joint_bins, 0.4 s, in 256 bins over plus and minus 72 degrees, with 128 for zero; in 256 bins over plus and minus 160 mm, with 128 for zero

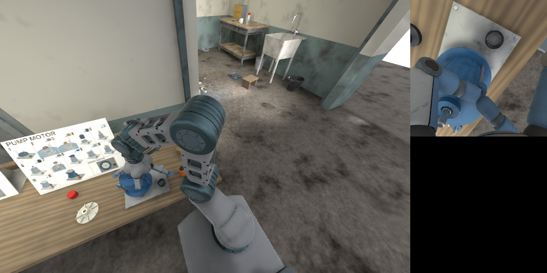R joints -23 -25 -9 136 -3 46 -112, 392 278 137, 6 11 -99, -95 32 -2, 1, tips 0 -11 128, 123 0 139, 0 9 125, -122 0 140. Torso joints 583. Base. Camera 12 132 733, 62 -27 -74, -39 -92 0

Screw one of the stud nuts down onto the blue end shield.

120 146 119 138 123 118 210 0 128 127 128 130 128 126 128 128 128 128 128 128 128 128 128 128
